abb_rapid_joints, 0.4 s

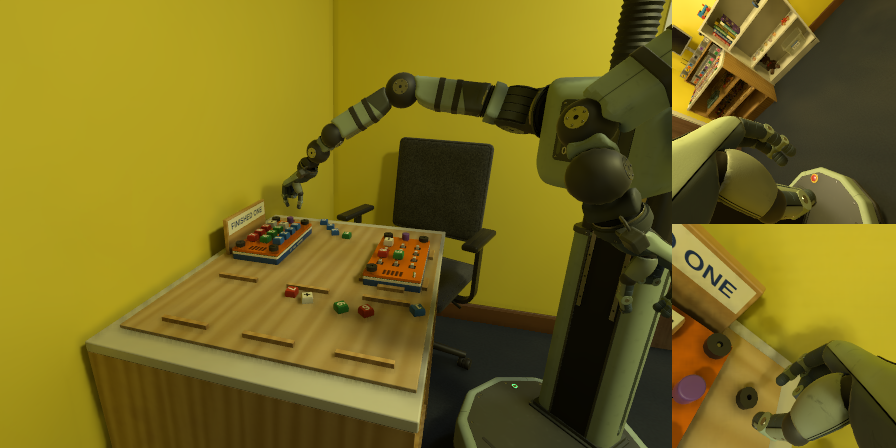R joints 112 48 -2 56 22 -10 1, 497 -674 80, -1 1 -100, 46 -89 -1, 20, tips 13 17 105, 13 62 105, 5 36 63, -8 34 56. L joints 128 15 34 111 68 -49 129, 358 237 152, 1 0 -100, 86 -50 1, 35, tips 12 -15 104, 20 -63 105, 6 -63 105, -9 -34 56. Torso joints 709. Base. Camera 948 436 433, -45 -83 -33, -88 48 0
T_ROB_R: MoveAbsJ [111.9,47.8,-2.0,55.9,21.5,-10.3,0.6], vmax, fine, tool0;
T_ROB_R: g_MoveTo 20.2;
T_ROB_R: Set_thumb [12.5,16.6,104.5];
T_ROB_R: Set_index [13.0,62.3,105.4];
T_ROB_R: Set_middle [5.2,36.4,62.5];
T_ROB_R: Set_ring [-8.2,33.9,55.9];
T_ROB_L: MoveAbsJ [128.1,14.9,34.1,110.7,67.7,-48.5,129.0], vmax, fine, tool0;
T_ROB_L: g_MoveTo 34.9;
T_ROB_L: Set_thumb [12.3,-15.3,104.2];
T_ROB_L: Set_index [20.3,-62.7,105.2];
T_ROB_L: Set_middle [5.6,-63.1,105.2];
T_ROB_L: Set_ring [-8.7,-33.9,55.5];
Set_torso [709.3];
Set_base [0.0,0.0,0.0];

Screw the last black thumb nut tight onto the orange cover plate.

T_ROB_R: MoveAbsJ [102.4,48.5,0.8,46.6,17.4,-13.5,1.9], vmax, fine, tool0;
T_ROB_R: g_MoveTo 20.4;
T_ROB_R: Set_thumb [12.7,16.3,104.6];
T_ROB_R: Set_index [12.7,62.0,105.4];
T_ROB_R: Set_middle [5.2,36.4,62.9];
T_ROB_R: Set_ring [-8.2,33.9,56.2];
T_ROB_L: MoveAbsJ [128.1,15.0,34.1,110.8,67.7,-48.4,128.9], vmax, fine, tool0;
T_ROB_L: g_MoveTo 35.2;
T_ROB_L: Set_thumb [12.5,-15.2,104.2];
T_ROB_L: Set_index [20.3,-62.5,105.1];
T_ROB_L: Set_middle [5.7,-63.2,105.3];
T_ROB_L: Set_ring [-8.7,-33.8,55.6];
Set_base [-0.1,-0.1,0.0];
